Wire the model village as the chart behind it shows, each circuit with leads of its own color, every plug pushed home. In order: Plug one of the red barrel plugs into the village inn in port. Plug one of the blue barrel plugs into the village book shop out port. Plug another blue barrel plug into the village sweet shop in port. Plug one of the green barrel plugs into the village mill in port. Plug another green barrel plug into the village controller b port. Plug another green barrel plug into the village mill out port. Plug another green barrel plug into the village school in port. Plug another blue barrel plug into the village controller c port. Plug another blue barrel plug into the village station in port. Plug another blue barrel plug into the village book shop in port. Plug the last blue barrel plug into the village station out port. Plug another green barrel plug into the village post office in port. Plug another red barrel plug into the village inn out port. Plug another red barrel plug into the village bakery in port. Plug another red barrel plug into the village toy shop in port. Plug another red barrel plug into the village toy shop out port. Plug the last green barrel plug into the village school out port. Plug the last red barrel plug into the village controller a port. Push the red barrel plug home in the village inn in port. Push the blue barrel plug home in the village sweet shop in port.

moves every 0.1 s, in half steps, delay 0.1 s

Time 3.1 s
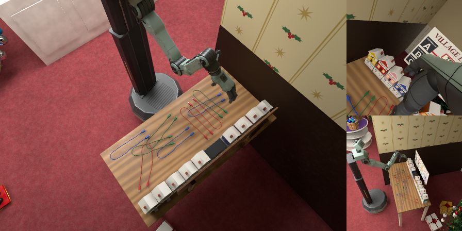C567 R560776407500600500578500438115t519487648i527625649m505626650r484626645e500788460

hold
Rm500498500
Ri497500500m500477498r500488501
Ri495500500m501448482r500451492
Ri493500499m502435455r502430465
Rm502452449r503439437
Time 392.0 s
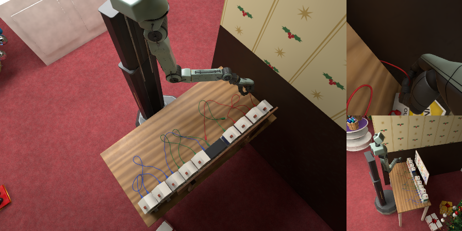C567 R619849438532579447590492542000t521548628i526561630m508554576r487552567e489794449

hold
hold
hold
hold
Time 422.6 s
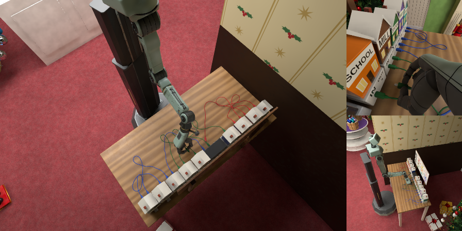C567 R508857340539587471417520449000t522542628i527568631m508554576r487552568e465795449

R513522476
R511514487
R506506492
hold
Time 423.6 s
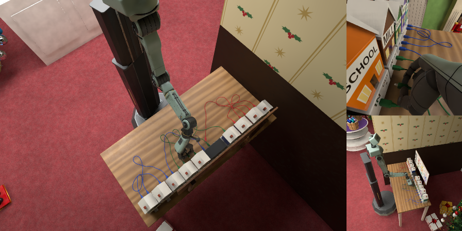C567 R510862334538587469415520451000t522542628i527568631m508554576r487552568e469794443

R511498485505498505500
R509500486505498505500
R509500488
R508500492
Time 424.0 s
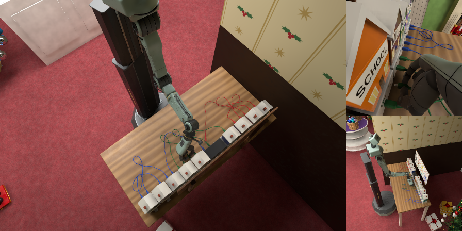C567 R512863331535590474415519451000t522542628i527568631m508554576r487552568e472792437

R508498492
R506498490
R506500492
R506500492
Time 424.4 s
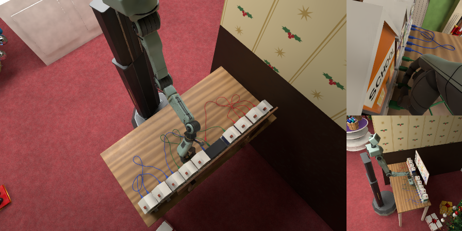C567 R513863329535590474415519451000t522542628i527568631m508554576r487552568e473792435

R506500492
hold
hold
R508500490
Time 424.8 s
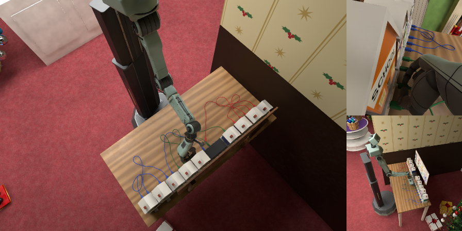C567 R513863329535590474415519451000t522542628i527568631m508554576r487552568e474792435

R511500485
R514498482
R516498480
R516500480
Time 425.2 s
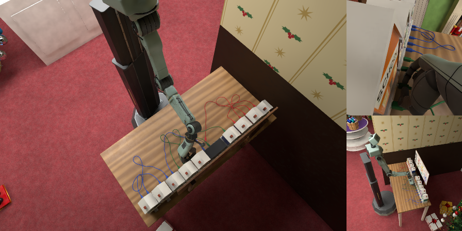C567 R514862328535590474415518451000t519543628i527568631m508554576r487552568e475791433

R514500482
R511500487
hold
hold
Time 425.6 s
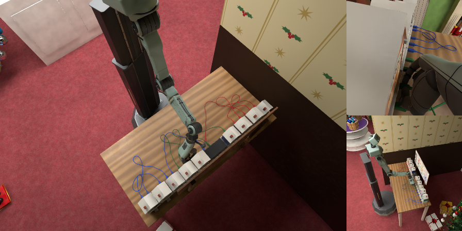C567 R515862327535590474415519451000t519543628i527569631m508554576r487552568e476791432

R505500495t503508496i500490495
R500500500t500501500i500499500
R499500502t500499500i500501500
Rt500499500
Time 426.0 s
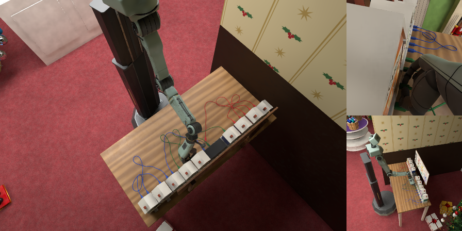C567 R515862327535590474415519451000t519542628i526569632m508554576r487552568e475791433

R499494502t500499500i500501500
R495484503t500499500i500501500
R490470509t500496499i500503499
R485462516502496501500t501497500i500504499m500499502r500499502
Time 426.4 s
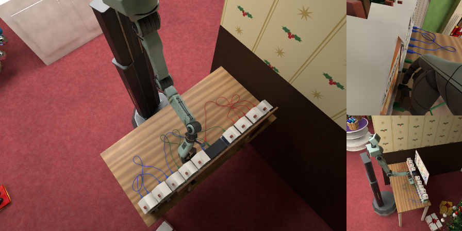C567 R514858328535590474415519451004t519540628i527571632m508554576r487552568e474792435

R489464521505484505500t502499500i499503499m500499507r500498506
R492472527508472508500t502500501i498501500m500498509
R499484531511460514500t502500501i498500500m500499509r500499507
R508496535514448517500i498500500m500500507r500499506
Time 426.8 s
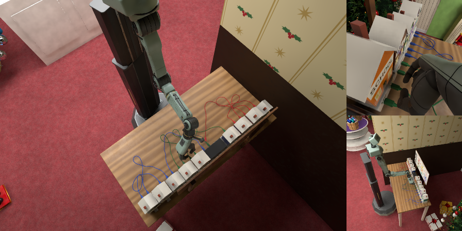C567 R512852333534593484423517439006t521539628i525574631m508552583r487550573e471793439

R514500534513442522500r500498505
R515502536511442522500r500499503
R517502535509442522500m500500501
R520502532506442525500r500500501
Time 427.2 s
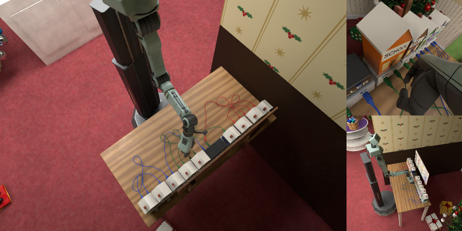C567 R514853342520598505453514413006t522538629i524574631m508552589r487549579e469794442

R524502531504440526500m500500501
R524502531502442524500
R524502531498442525500
R526504531495442524500
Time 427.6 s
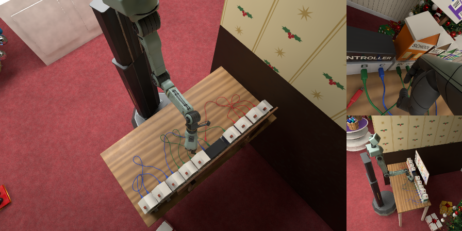C567 R518853349496599511494510401006t522538629i524574631m508552589r487548580e469794444

R528504530493442522500
R529504528491442523500
R529504526489442521500
R529504526486442520500
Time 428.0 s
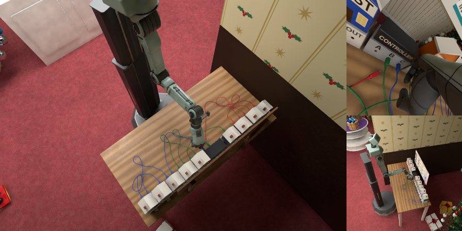C567 R524854355475597498537507407006t522538629i524574631m508552590r487548580e467795448

R530504524484442518500
R530504524481442517500
R530504522480442513500
R529506520478442511500
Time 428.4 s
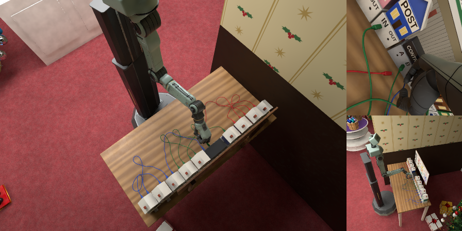C567 R530854360468590472573504432006t522538629i524574631m508552590r487548580e464795454

R531506517477442507500
R532506515477442506500
R527506510478448503500
R524504507482456500500
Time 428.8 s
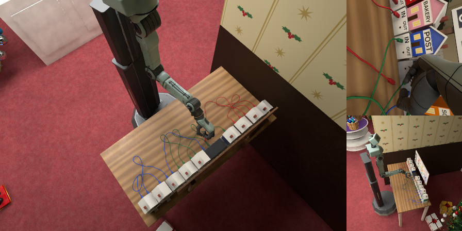C567 R538855362481581444595502469006t522538629i524574631m508552590r487548580e459795459

R519504504485466499500
R515504501489476498500
R508502500496486499500
hold
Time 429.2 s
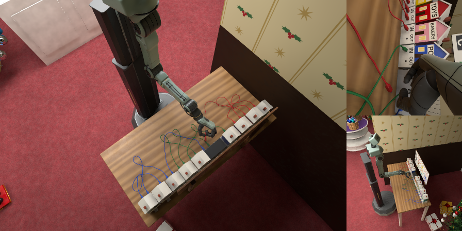C567 R542855362495574433600500492006t522538629i524574631m508552590r487548580e457795461

hold
R500502498
R498512500t501497500i500503500
R497524503
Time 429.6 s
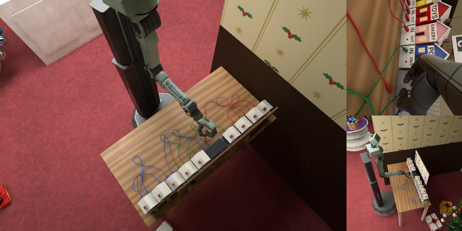C567 R542856362496574433600500493006t522538629i524574631m508552590r487548580e457795461

R497538503t500498500
R496546499500502500500
R497540495
R498530490
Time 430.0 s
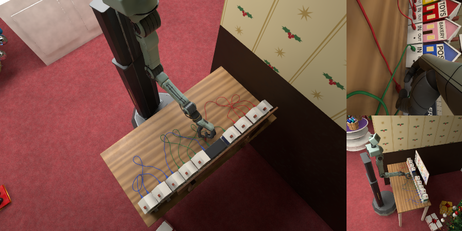C567 R542865362495574433600500492010t522536629i524577631m508552590r487548580e458795460

R499518488
R500508490
hold
hold
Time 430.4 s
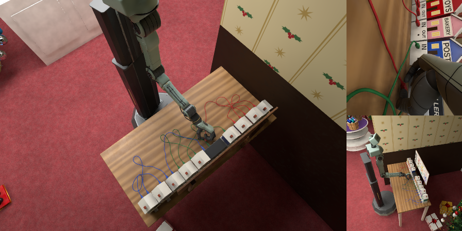C567 R541868360495574433600500492010t522536629i524577631m508552590r487548580e460795458

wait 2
Rt500502500i500498500
Rt500505500i500495500
hold
Ri501495500
Ri501495500
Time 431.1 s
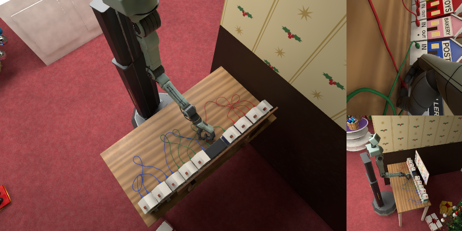C567 R541868360495574433600500492004t522540629i524573631m508552590r487548580e460795458

Ri501495500
Rt500502500i500495500
Rt500502498i500496498m500500499
Rt501510495i502490495m500500497r500500497
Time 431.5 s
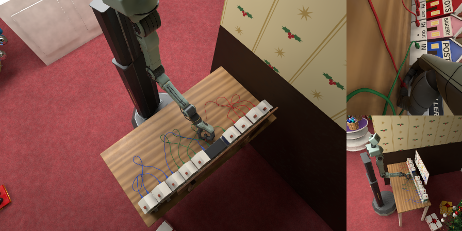C567 R541868360495574433600500492002t522540629i524569631m508552590r487548580e460795458

R500502498t502517492i503484491m500499496r500500496
Rt502513494i503487493m500500496
R500502502500500500500t502513494i501487493m500500496r500500496
R502504508t502515492i499485491m500500496
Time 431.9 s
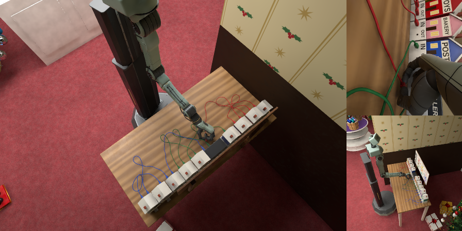C567 R542867360495574433600499492000t522542628i528568630m508552585r487548576e460795458

R511500512t502517491i500484490m500500496r500500497
R518492514t503516492i502484491m500500496r500501497
R518484516t502512495i502488494m500500496r500501497
R516476517t501508497i500491496m500500496r500501497
